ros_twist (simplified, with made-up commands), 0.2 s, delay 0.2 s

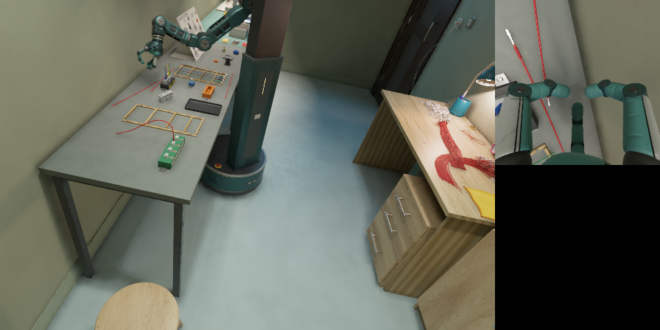R 231 563 903, 24 39 -89, 97 -1 25, 26, tips 0 -22 137, 18 11 136, -18 11 137. Base. Camera -1385 1210 1620, 55 -55 -62, -60 -78 16

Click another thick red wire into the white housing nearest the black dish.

twist: {linear: {x: -0.037, y: -0.124, z: -0.116}, angular: {x: -0.68, y: 0.53, z: -0.57}}
gripper: {position: 0.027}
thumb: {thumb_x: 0.000, thumb_y: 0.000, thumb_z: 0.000}
index: {index_x: 0.000, index_y: 0.000, index_z: 0.000}
middle: {middle_x: 0.000, middle_y: 0.000, middle_z: 0.000}
cmd_vel: {linear: {x: 0.000, y: 0.000}, angular: {z: 0.00}}
